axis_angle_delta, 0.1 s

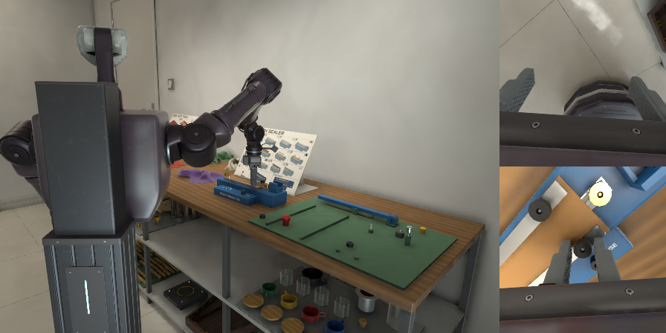R 517 -417 845, 0 0 -100, -100 -5 0, 26. L 554 185 648, 0 0 -100, 0 -100 0, 110. Base. Camera -832 -309 1237, 97 -7 -23, -6 -100 2

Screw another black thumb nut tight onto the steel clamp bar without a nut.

right position: 0.0 0.0 0.0; rotation: -0.19 -0.03 -0.98 0.1; gripper: 0.0
left position: 0.0 0.0 0.0; rotation: 0.71 -0.70 0.07 0.1
base: 0.0 0.0 0.0
